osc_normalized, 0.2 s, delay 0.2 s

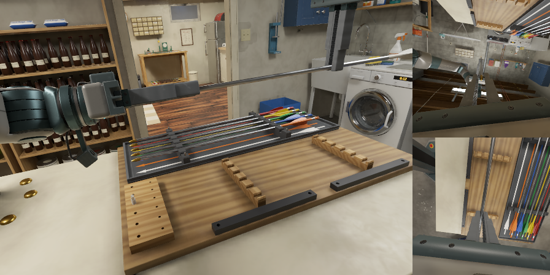R 501 -399 284, 0 0 -100, 98 -21 0, 8. L 572 -69 279, -21 -98 0, 93 -20 -30, 18. Base. Camera 202 128 373, 78 -47 -42, -54 -84 -7

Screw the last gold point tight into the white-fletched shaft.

[0.000, 0.000, 0.000, 0.000, 0.000, 0.000, 1.00, 0.000, 0.003, -0.002, 0.142, 0.700, 0.004, 0.72, 0.000, 0.000, 0.000]
